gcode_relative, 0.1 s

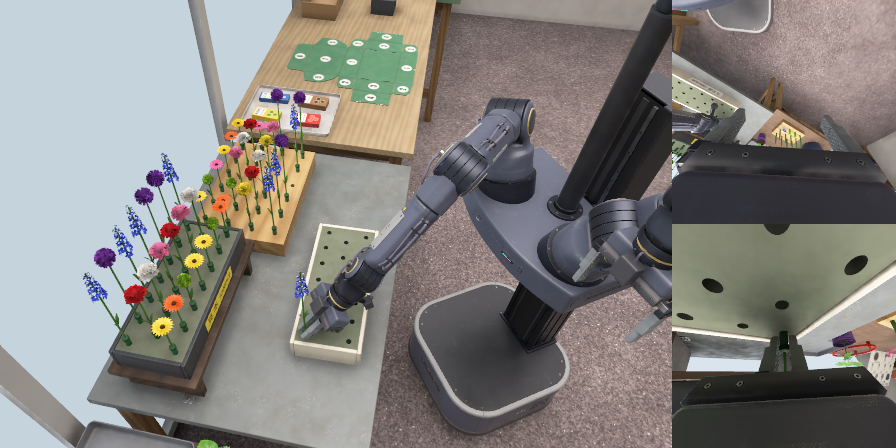R 701 17 822, 66 -2 -75, 3 100 -1, 14. L 301 371 1234, 19 0 -98, 0 100 0, 110. Base. Camera 865 609 1914, -25 -61 -75, -93 37 1

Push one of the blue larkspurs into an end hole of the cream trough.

T1 G91 G1 X0.0 Y0.0 Z0.0 A0.0 B0.0 C0.0 S25.5
